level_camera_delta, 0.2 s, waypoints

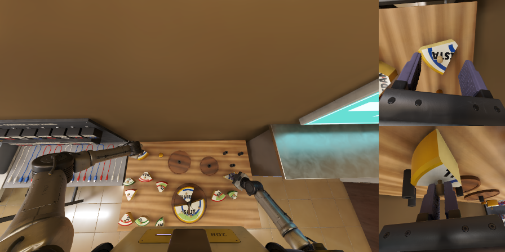R 299 942 -10, -38 86 33, -65 0 -76, 12. L -370 895 154, -30 95 7, 24 0 97, 64. Base. Head 0 69. Camera 1879, 0 93 36, 100 0 0

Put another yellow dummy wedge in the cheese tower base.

R497458500500498500488 L500500500 B500500500 E499500
